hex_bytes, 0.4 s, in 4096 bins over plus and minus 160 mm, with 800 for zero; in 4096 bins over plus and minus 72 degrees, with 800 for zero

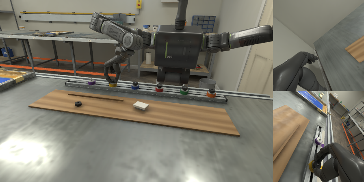R -117 291 750, -1 100 0, -92 -1 40, 17, tips 11 29 124, 24 58 125, 7 63 126, -10 42 56, -22 41 51. L 563 4 581, 0 100 0, 20 0 98, 96, tips 15 12 123, 21 -106 124, 4 -106 125, -13 -107 122, -28 -104 102. Base. Camera 337, 1 42 91, 100 -2 0

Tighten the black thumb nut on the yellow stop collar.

8028007DC80A7F97FFCD574B6C286F82089483681A90A8758027F0802800800800800800800800800800000800800800800800800800800800800800800800800800800800800
